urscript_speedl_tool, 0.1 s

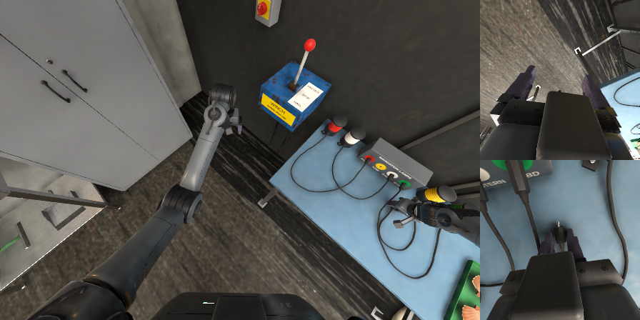R 728 794 82, 24 94 24, 72 0 -69, 28. L -54 629 394, 0 100 0, 100 0 -2, 94. Base. Camera 811, 0 93 37, 100 0 0

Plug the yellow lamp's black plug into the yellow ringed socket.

speedl(in_tool([0.000, 0.000, 0.000, 0.00, 0.00, 0.00]), a=5) # right
rq_move(246) # right
speedl(in_tool([0.000, 0.000, 0.000, 0.00, 0.00, 0.00]), a=5) # left
rq_move(0) # left
set_base([0.000, 0.000, 0.00])
